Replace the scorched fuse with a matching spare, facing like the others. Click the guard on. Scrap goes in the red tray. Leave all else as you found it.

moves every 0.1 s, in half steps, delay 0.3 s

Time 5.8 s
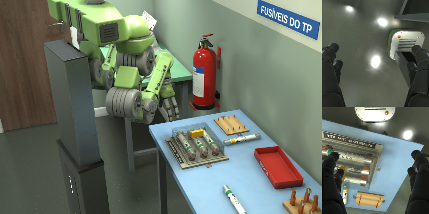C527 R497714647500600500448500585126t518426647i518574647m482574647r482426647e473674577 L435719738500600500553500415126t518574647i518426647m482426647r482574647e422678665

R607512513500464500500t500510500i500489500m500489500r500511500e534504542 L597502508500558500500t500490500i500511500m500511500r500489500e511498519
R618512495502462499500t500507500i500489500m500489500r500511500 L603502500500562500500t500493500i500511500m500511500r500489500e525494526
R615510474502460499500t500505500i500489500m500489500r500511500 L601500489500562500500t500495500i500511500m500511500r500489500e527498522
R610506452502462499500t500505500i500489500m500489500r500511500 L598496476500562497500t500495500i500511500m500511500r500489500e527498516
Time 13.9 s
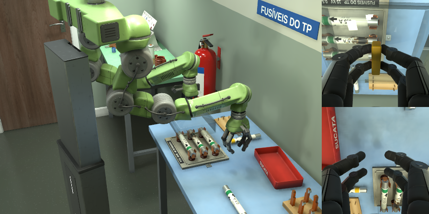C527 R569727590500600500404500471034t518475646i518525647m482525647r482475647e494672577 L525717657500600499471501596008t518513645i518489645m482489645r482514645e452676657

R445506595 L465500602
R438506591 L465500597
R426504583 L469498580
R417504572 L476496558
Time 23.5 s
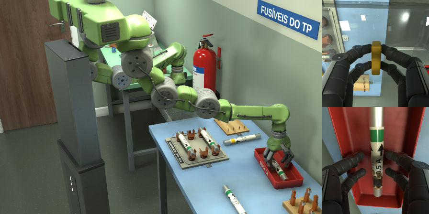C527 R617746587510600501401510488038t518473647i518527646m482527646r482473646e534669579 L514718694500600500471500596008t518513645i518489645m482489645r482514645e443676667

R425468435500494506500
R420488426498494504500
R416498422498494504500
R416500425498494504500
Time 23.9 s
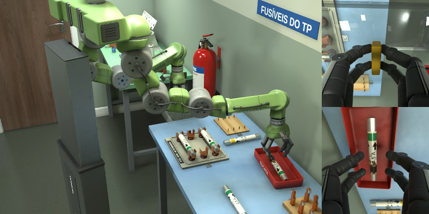C527 R609730580509600501401509486038t518473647i518527646m482527646r482473646e525669575 L514718694500600500471500596008t518513645i518489645m482489645r482514645e443676667

R416500425500494506500
R416502425500494506500
R417500423498494504500
R415502423497494505500
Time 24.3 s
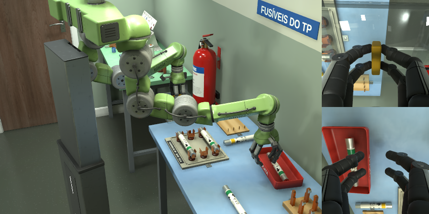C527 R593730565507600501402507482038t518473647i518527646m482527646r482473646e510673570 L513718694500600500471500596008t518513645i518489645m482489645r482514645e444676667

R415500423
R417504426500496506500e451494490
R425522432500494506500
R436542442498492507500
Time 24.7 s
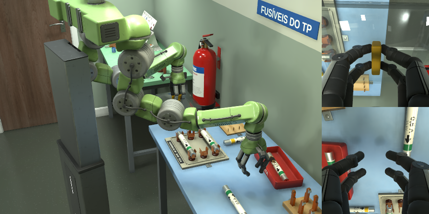C527 R576730550504600501403504478038t518473647i518527646m482527646r482473646e497675567 L514718694500600500471500596008t518513645i518489645m482489645r482514645e444676667

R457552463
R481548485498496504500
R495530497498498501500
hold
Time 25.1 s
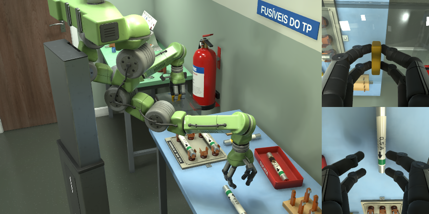C527 R562735537501600501403501474038t518473647i518527646m482527646r482473646e490676566 L513718694500600500471500596008t518513645i518489645m482489645r482514645e444676667

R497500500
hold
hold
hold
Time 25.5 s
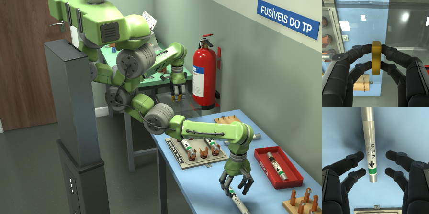C527 R562741536500600500404500473038t518473647i518527646m482527646r482473646e490677566 L514718694500600500471500596008t518513645i518489645m482489645r482514645e444676667

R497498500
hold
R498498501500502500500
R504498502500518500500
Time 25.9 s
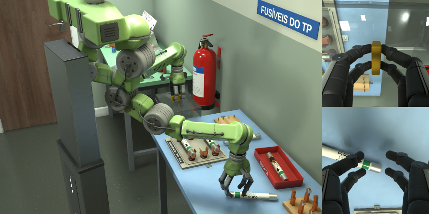C527 R562741536500600500404500473038t518473647i518527646m482527646r482473646e490677566 L513718694500600500471500596008t518513645i518489645m482489645r482514645e444676667

R510498505500536500500
R515498508500552500500
R519498510500560500500
R522498510500562500500
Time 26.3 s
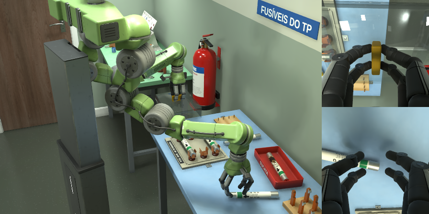C527 R562741536500600500403500477038t518473647i518527646m482527646r482473646e491677566 L514718694500600500471500596008t518513645i518489645m482489645r482514645e444676667

R522498510502564499500
R520498511502564499500
R520498511500564500500
R520498511500564500500
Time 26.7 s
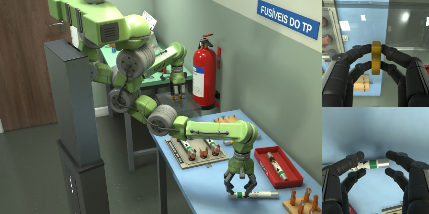C527 R567741538500600500402500522038t518473647i518527646m482527646r482473646e495679565 L514718694500600500471500596008t518513645i518489645m482489645r482514645e444676667

R519498510500564500500
R519498510499564498500
R522498510499564498500
R522498510500564500500
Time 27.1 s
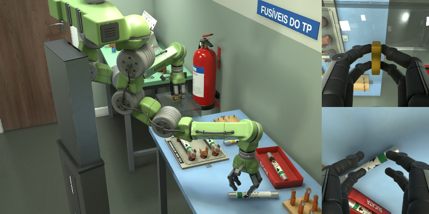C527 R571741540500600500419500558038t518473647i518527646m482527646r482473646e498680565 L514718694500600500471500596008t518513645i518489645m482489645r482514645e444676667

R519498510502564499500
R519498510502564499500
R519498510500562500500
R516496510500550500500
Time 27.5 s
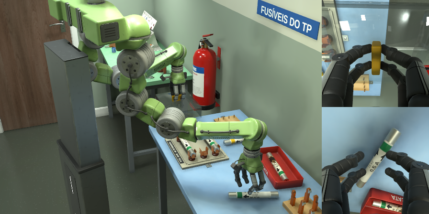C527 R576741542500600500458500591038t518473647i518527646m482527646r482473646e503682564 L514718694500600500471500596008t518513645i518489645m482489645r482514645e444676667

R511498506500536500500
R504498505500520500500
hold
hold
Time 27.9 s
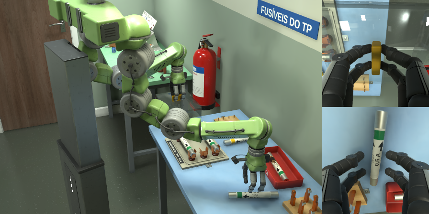C527 R580741544500600500496500600038t518473647i518527646m482527646r482473646e506682564 L514718694500600500471500596008t518513645i518489645m482489645r482514645e444676667

hold
R497514500500500497500
R497534500
R497544503
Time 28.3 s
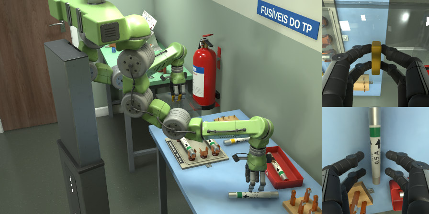C527 R581741544499600500502500600038t518473647i518527646m482527646r482473646e507682564 L514718694500600500471500596008t518513645i518489645m482489645r482514645e444676667

R498544501
R498538501
R497530500
R496516501
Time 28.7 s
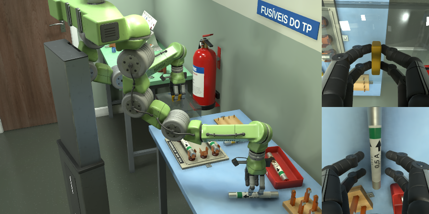C527 R581748544500600500502500600038t518473647i518527646m482527646r482473646e506685565 L514718694500600500471500596008t518513645i518489645m482489645r482514645e444676667

hold
hold
hold
Rt500503500i500498500m500498500r500502500
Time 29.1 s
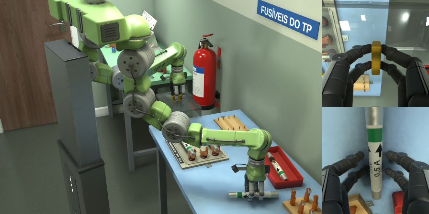C527 R581753544500600500502500600038t518473647i518527646m482527646r482473646e506686564 L514718694500600500471500596008t518513645i518489645m482489645r482514645e444676667

Rt500508500i500492500m500492500r500507500
Rt500512500i500488500m500488500r500511500
Rt500507500i500489500r500511500
Rt500511496i500485495m500485495r500515495
Rt500526486i500464479m500464479r500535480
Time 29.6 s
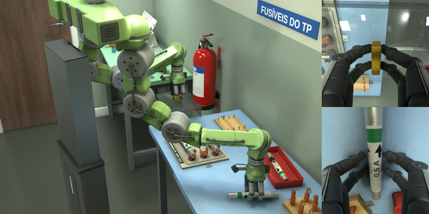C527 R581753544501600500502500600025t518480647i518521647m482521647r482479646e506686565 L514718694500600500471500596008t518513645i518489645m482489645r482514645e444676667

Rt500539474i500450460m500450460r500550461
R497496500t500537475i500451461m500451462r500548463
Rt500538474i500450459m500450460r500549461
Rt500539473i500449457m500449458r500550459
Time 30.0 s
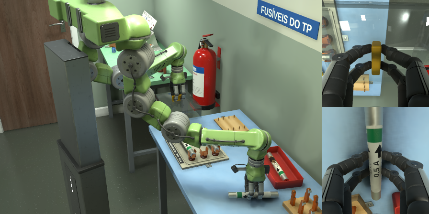C527 R581754544500600500502500600018t519483646i518517646m482517646r482483645e506686565 L514718694500600500471500596008t518513645i518489645m482489645r482514645e444676667

Ri500448456m500449457
hold
R497492500
R497470500
R497444500
R498412501500498500500e503468500
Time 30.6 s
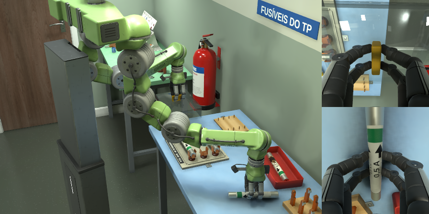C527 R581753544500600500502500600017t519484645i518517646m482517645r482483645e506686565 L514718694500600500471500596008t518513645i518489645m482489645r482514645e444676667

R495396507500490500500e504458502
R486408536500472500500
R474436568500452500500
R466468596500444503500
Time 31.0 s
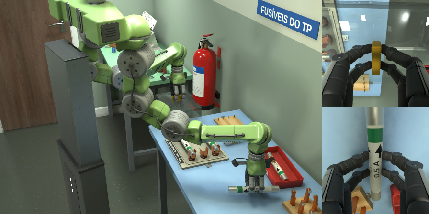C527 R581741544501600500501500600017t519484645i518517646m482517645r482483645e506681565 L514718694500600500471500596008t518513645i518489645m482489645r482514645e444676667

R463486607500444503500
R461496614500446500500
R461498611500448500500
R461498611501448502500
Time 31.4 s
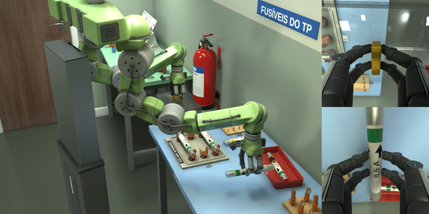C527 R576730559500600500469500595017t519484645i518517646m482517645r482483645e499679571 L513718694500600500471500596008t518513645i518489645m482489645r482514645e444676667

R461498611501448502500
R461498614501448502500
R460498612500448500500
R461498611502448499500
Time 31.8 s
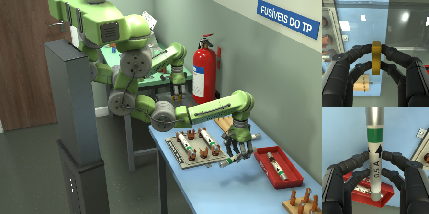C527 R569730581500600499437501577017t519484645i518517646m482517645r482483645e492679576 L514718694500600500471500596008t518513645i518489645m482489645r482514645e444676667

R459498608503450500500e490492519
R452498606501450502500
R442498601501448502500
R426498588503444500500
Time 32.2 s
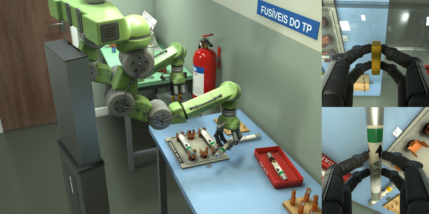C527 R563730601501600499415501553017t519484645i518517646m482517645r482483645e489680579 L514718694500600500471500596008t518513645i518489645m482489645r482514645e444676667

R413498576503440500500
R402506558500438500500
R408518543500442500500
R437534525501454502500
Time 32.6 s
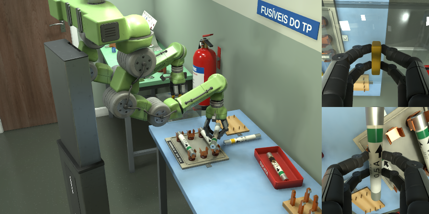C527 R551730622501600499402501519017t519484645i518517646m482517645r482483645e486679582 L514718694500600500471500596008t518513645i518489645m482489645r482514645e444676667

R471542512501466502500
R493532501501482502500
R499512498
Ri500448455r500551459
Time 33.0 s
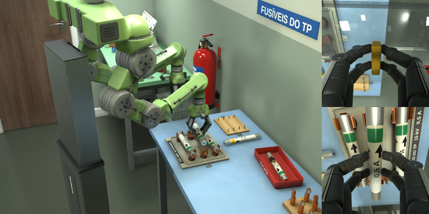C527 R534735632501600499403501476017t519484645i518517646m482517645r482483645e478681580 L513718694500600500471500596008t518513645i518489645m482489645r482514645e444676667

hold
hold
hold
R499498498
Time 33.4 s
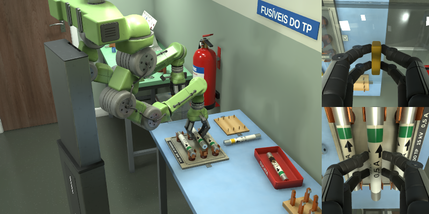C527 R534738632500600500404500471017t519484645i518517646m482517645r482483645e477681579 L514718694500600500471500596008t518513645i518489645m482489645r482514645e444676667

hold
R500498497
hold
hold
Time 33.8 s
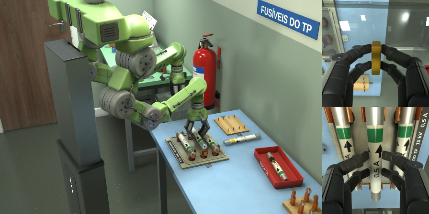C527 R533738632500600500404500471017t519484645i518517646m482517645r482483645e477681579 L513718694500600500471500596008t518513645i518489645m482489645r482514645e444676667

hold
R497508500504498502500
R497516503508498501500
R498520501510498502500
R499516498507500502500
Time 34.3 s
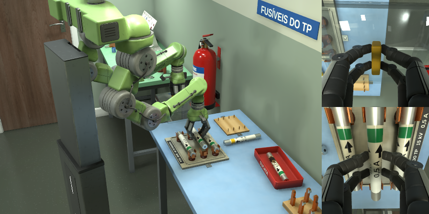C527 R534738632500600500404500471017t519484645i518517646m482517645r482483645e477682579 L513718694500600500471500596008t518513645i518489645m482489645r482514645e444676667

R499514493
R499510490
R499510493496500498500
R499510498492500497500
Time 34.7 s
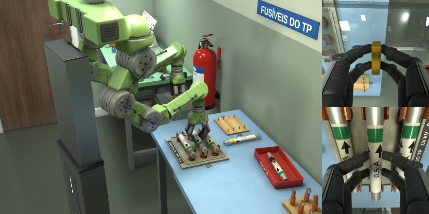C527 R534742633498600506404500470017t519484645i518517646m482517645r482483645e476684578 L513718694500600500471500596008t518513645i518489645m482489645r482514645e444676667

R497512500492500497500
R498510501495500497500
hold
R497504500
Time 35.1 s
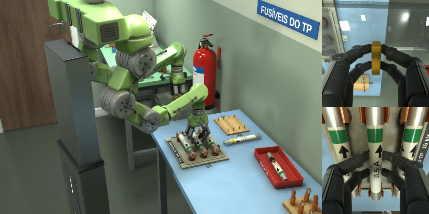C527 R534745632500600502404500470017t519484645i518517646m482517645r482483645e477684579 L513718694500600500471500596008t518513645i518489645m482489645r482514645e444676667

R497504500498500501500
hold
hold
Rt500531482i500456469m500457471r500542472
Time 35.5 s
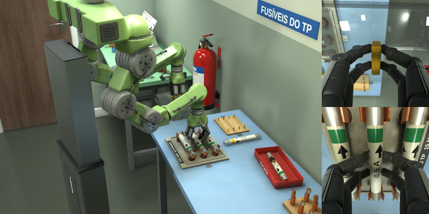C527 R534746632501600500405501470017t519484645i518517645m482517645r482483645e477684579 L513718694500600500471500596008t518513645i518489645m482489645r482514645e444676667

R497502497t500511496i500482493m500483494r500517494
R497500497t500499500i500500501m500500501r500500501
Rt500499500i500501500m500501500r500499500
Rt500499500i500501500m500501500r500499500
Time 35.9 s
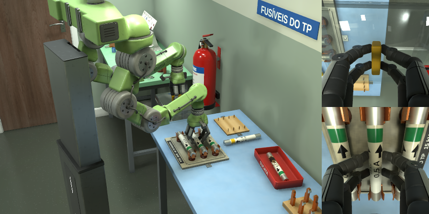C527 R534745632500600500405500470018t519483645i518518646m482517645r482483645e478684579 L513718694500600500471500596008t518513645i518489645m482489645r482514645e444676667

Rt500499499i500501499m500501499r500499499
Rt500495500i500505500m500505500r500496500
Rt500493500i500506500m500507500r500494500
Rr500494501
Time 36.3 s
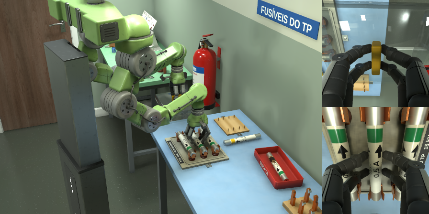C527 R534746632500600500405500470023t519481646i518520646m482520646r482480646e477684579 L513718694500600500471500596008t518513645i518489645m482489645r482514645e444676667

R499494498t500497501m500503501r500497501
R499470498
R502442496
R521424487
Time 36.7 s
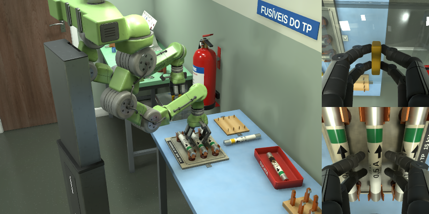C527 R534746632500600500405500470036t519474646i518526646m482526646r482474646e477684579 L513718694500600500471500596008t518513645i518489645m482489645r482514645e444676667

R546424476
R572446458e534466515
R586474444 L500496494
R586490425 L508496472
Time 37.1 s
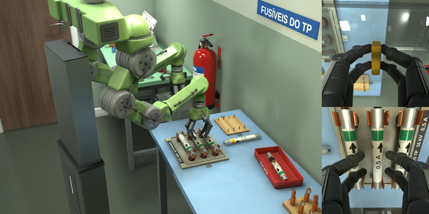C527 R538732630500600500405500470036t519474647i518526646m482526647r482474647e479679580 L513718694500600500471500596008t518513645i518489645m482489645r482514645e444676667

R578492413 L516496446
R568492401 L524496418
R558492396 L530494400
R554492395 L532494390
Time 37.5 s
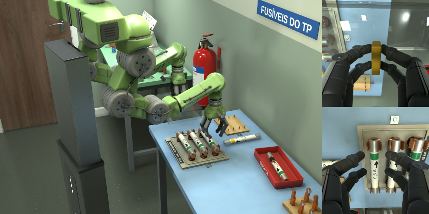C527 R553729619500600500405500470036t519474647i518526646m482526647r482474647e485676582 L515718691500600500471500596008t518513645i518489645m482489645r482514645e444676667

R553492396 L533494392497502500500
R554492397 L534494393
R551494403 L533496395
R541494419 L533494392
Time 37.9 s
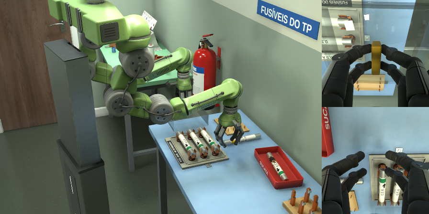C527 R567727595500600500405500470036t519474647i518526646m482526647r482474647e493673578 L522718668500600500471500596008t518513645i518489645m482489645r482514645e447673661

R528494441 L531494393
R512494468 L530496397e538492467
Re504494499 L526504408e538500467
L517524437
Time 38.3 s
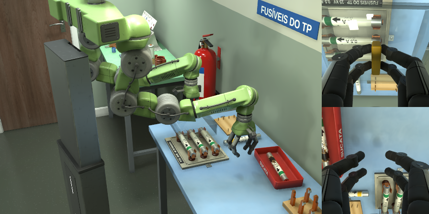C527 R577726578500600500405500470036t519474647i518526646m482526647r482474647e500672575 L529717646500600500472500596008t518513645i518489645m482489645r482514645e454670654

L508544469
L499554493
L498548501
L495530504
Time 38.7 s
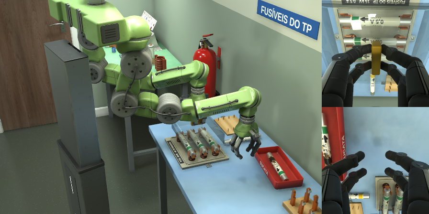C527 R577726577500600500405500470036t519474647i518526646m482526647r482474647e500671575 L534723632499600500472500596008t518513645i518489645m482489645r482514645e459672649

hold
hold
hold
R497498500
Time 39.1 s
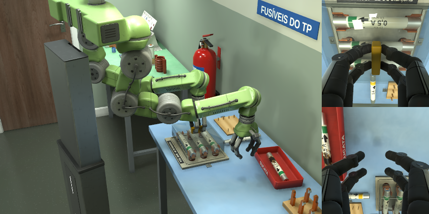C527 R577726577500600500405500470036t519474647i518526646m482526647r482474647e500671575 L534730632500600499472501596008t518513645i518489645m482489645r482514645e459675649

hold
R498498501 L497496503
R498498504
hold
R496498501 L496496501
hold
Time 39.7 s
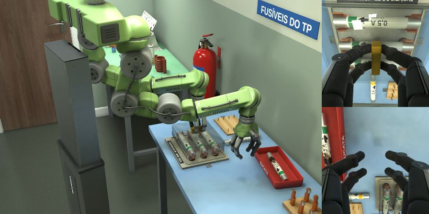C527 R577726577500600500405500470036t519474647i518526646m482526647r482474647e500671575 L534730632500600499472501596008t518513645i518489645m482489645r482514645e459675649

hold
L496500501496500493500
L496506501495500488500
L494512502496500490500
L494512502
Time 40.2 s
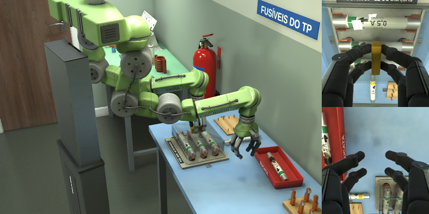C527 R577726577500600500405500470036t519474647i518526646m482526647r482474647e500671575 L534729632500600499472501596008t518513645i518489645m482489645r482514645e457676650

L491510505500500500500
L488504505
L493504504501500504500
L498506501502500506500
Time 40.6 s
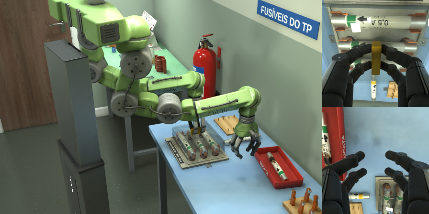C527 R577726577500600500405500470036t519474647i518526646m482526647r482474647e500671575 L533732632506600497472505596008t518513645i518489645m482489645r482514645e454678651

L502512499504500507500
L502514499502500506500
L500516500
L497520500
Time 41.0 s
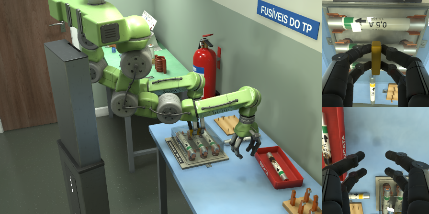C527 R577726577500600500405500470036t519474647i518526646m482526647r482474647e500671575 L533734632503600498472503596008t518513645i518489645m482489645r482514645e456678650

L497528500
L496534501
L496534501
L496530501
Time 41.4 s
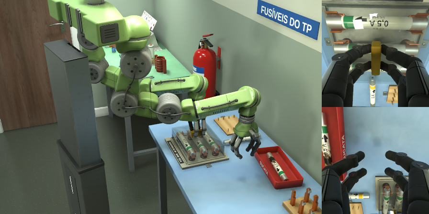C527 R577726577500600500405500470036t519474647i518526646m482526647r482474647e500671575 L534735632502600499472502596008t519513645i518489645m482489645r482514645e458677650

L496518501
L496504501
L496498501
L496492501
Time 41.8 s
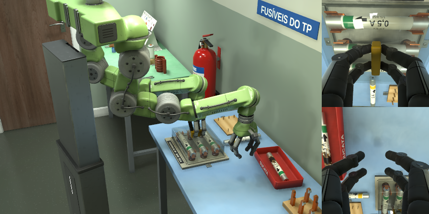C527 R576726577501600500405500470036t519474647i518526646m482526647r482474647e500671575 L534735632502600499472502596008t519513645i518489645m482489645r482514645e458677650

L496490501
hold
hold
hold
